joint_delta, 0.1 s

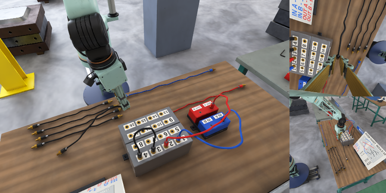R joints 5 45 88 13 50 68, 882 -19 170, -2 17 -98, -99 -13 0, 16. Torso joints 153. Base. Camera 1355 -116 721, -63 26 -73, 41 91 -3

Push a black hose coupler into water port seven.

R423511446302513687484
